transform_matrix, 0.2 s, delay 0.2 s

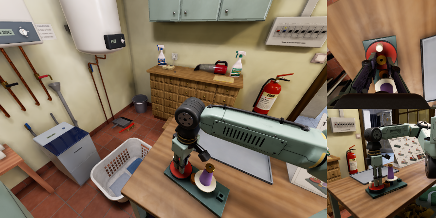R 509 113 909, 0 0 -100, 95 -32 0, 25. Base. Camera 233 43 1355, 72 40 -57, 49 -87 0
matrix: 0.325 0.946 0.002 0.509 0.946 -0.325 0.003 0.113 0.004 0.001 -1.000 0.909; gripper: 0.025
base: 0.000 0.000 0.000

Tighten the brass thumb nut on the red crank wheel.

matrix: 0.429 0.903 0.003 0.508 0.903 -0.429 0.002 0.113 0.003 0.002 -1.000 0.910; gripper: 0.040
